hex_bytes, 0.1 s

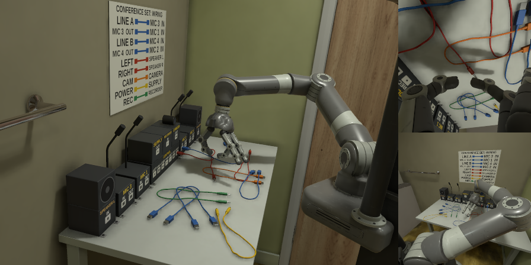R 96 489 1241, -9 98 -15, 82 -1 -57, 23, tips 0 -24 158, 30 125 157, 0 22 161, -30 124 157. Camera 574, 2 30 95, 100 -7 0

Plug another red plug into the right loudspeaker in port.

7E882782C7F180A7BFD9D800800800800800800800800800800800800
